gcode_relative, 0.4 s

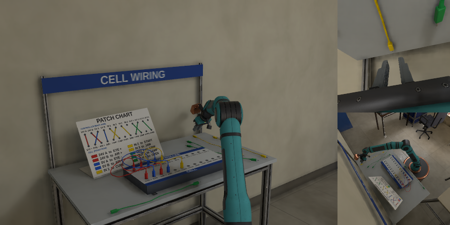R 894 -489 67, 65 0 -76, 0 100 0, 23. Camera -681 878 694, 79 -57 -24, -59 -81 -2

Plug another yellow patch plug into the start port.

G91 G1 X6.0 Y-0.9 Z-37.3 A0.1 B-6.2 C-1.3 S22.8
